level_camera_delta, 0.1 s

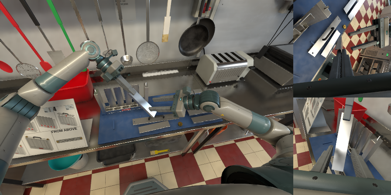R 36 484 374, -83 47 31, 34 -2 94, 52. L -71 435 413, 65 72 -25, 64 -69 -33, 1. Base. Head -12 49. Camera 709, 0 75 66, 100 0 0

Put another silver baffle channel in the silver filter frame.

R547520503498493476500 L506493512516515511499 B500500500 E501500
